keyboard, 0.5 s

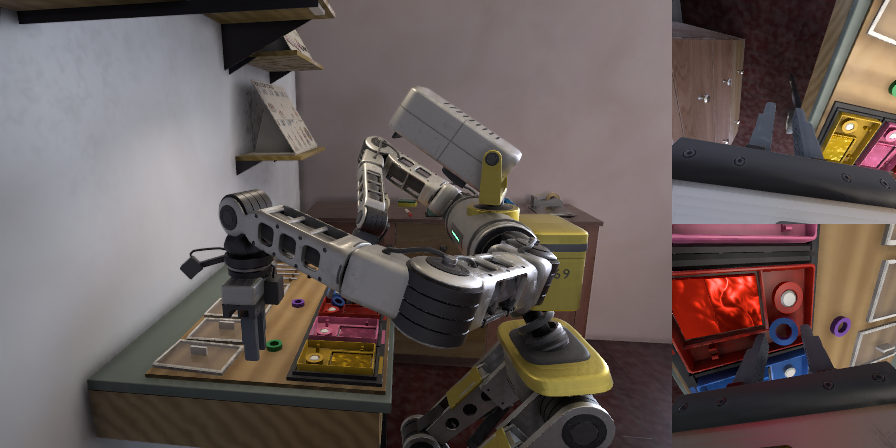R 3 430 1007, -37 93 6, -93 -37 -5, 40. L -129 337 599, 0 100 0, 15 0 99, 22. Base. Camera 479, 0 24 97, 100 2 0

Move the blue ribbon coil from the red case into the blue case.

R> a1 f4 x9
